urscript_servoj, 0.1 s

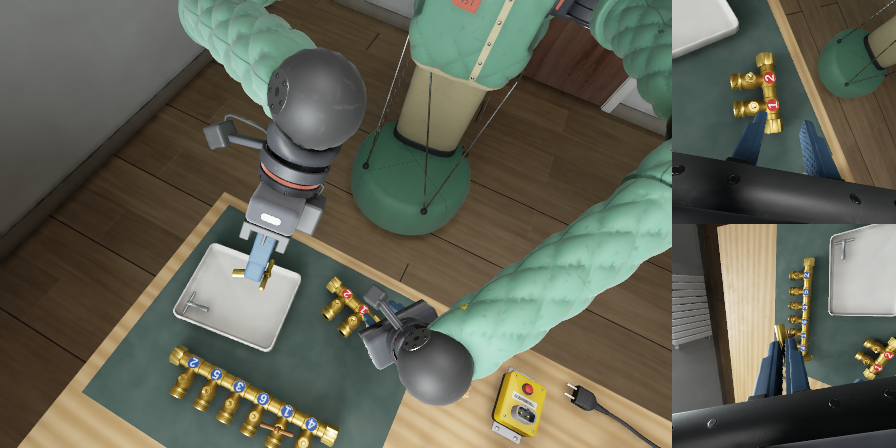R joints 96 28 -72 79 -118 93 126, 1005 -144 328, 53 -10 -84, -84 -20 -51, 6. L joints 107 14 -126 58 -28 86 -99, 927 29 109, -43 -31 -85, -75 65 15, 37. Torso joints 529. Camera 1142 -24 767, -46 -11 -88, -38 92 8
servoj([1.6706, 0.4887, -1.2646, 1.3747, -2.0629, 1.6303, 2.1944]) # right
rq_move(242) # right
servoj([1.8748, 0.2411, -2.1952, 1.0151, -0.4938, 1.5068, -1.7363]) # left
rq_move(168) # left
set_torso([0.529])

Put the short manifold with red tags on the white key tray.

servoj([1.6706, 0.4890, -1.2644, 1.3759, -2.0631, 1.6303, 2.1949]) # right
rq_move(254) # right
servoj([1.8348, 0.1435, -2.2204, 0.8827, -0.5664, 1.6473, -1.8075]) # left
